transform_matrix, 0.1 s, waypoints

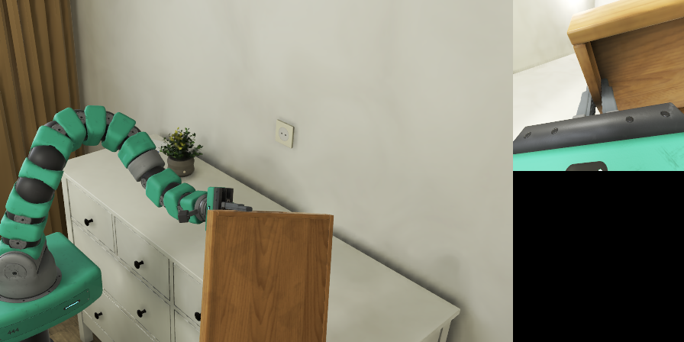R 510 360 402, 94 5 33, 33 -33 -88, 11. Camera 1392 -469 1152, -63 62 -47, 68 73 5
matrix: -0.064 0.328 0.943 0.510 -0.942 -0.331 0.051 0.360 0.329 -0.885 0.330 0.402; gripper: 0.011

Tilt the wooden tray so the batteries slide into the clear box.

matrix: -0.083 0.368 0.926 0.479 -0.939 -0.341 0.052 0.355 0.335 -0.865 0.373 0.387; gripper: 0.000
